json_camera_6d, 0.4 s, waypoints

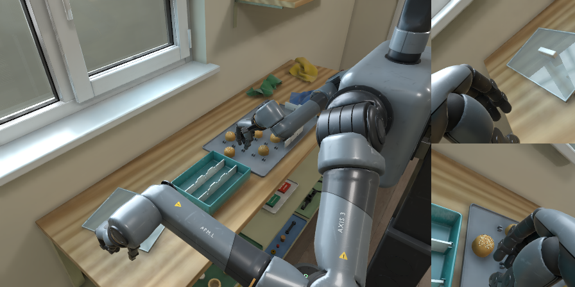R 107 1 1170, -1 78 63, -46 -56 69, 14, tips 17 32 123, 25 62 125, 6 62 124, -13 40 67. L -213 251 735, 1 81 59, 77 37 -52, 29, tips 17 -24 123, 26 -70 125, 6 -70 124, -13 -40 67. Base. Camera 801, -1 -81 -59
{"right": {"position": [0.107, 0.001, 1.170], "rotation": [-0.890, 0.277, -0.362, -0.456, -0.563, 0.689], "gripper": 0.014, "thumb": [0.017, 0.032, 0.123], "index": [0.025, 0.062, 0.125], "middle": [0.006, 0.062, 0.124], "ring": [-0.013, 0.040, 0.067]}, "left": {"position": [-0.213, 0.251, 0.735], "rotation": [0.641, -0.460, 0.614, 0.767, 0.369, -0.525], "gripper": 0.029, "thumb": [0.017, -0.024, 0.123], "index": [0.026, -0.070, 0.125], "middle": [0.006, -0.070, 0.124], "ring": [-0.013, -0.040, 0.067]}, "base": [0.000, 0.000, 0.000]}

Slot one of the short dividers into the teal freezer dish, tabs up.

{"right": {"position": [0.197, -0.069, 1.265], "rotation": [-0.990, 0.099, -0.103, -0.142, -0.613, 0.777], "gripper": 0.014, "thumb": [0.017, 0.032, 0.123], "index": [0.025, 0.062, 0.125], "middle": [0.006, 0.062, 0.124], "ring": [-0.013, 0.041, 0.066]}, "left": {"position": [-0.213, 0.251, 0.735], "rotation": [0.641, -0.459, 0.615, 0.767, 0.369, -0.524], "gripper": 0.029, "thumb": [0.017, -0.024, 0.123], "index": [0.026, -0.070, 0.124], "middle": [0.006, -0.069, 0.124], "ring": [-0.013, -0.040, 0.067]}, "base": [0.000, 0.000, 0.000]}
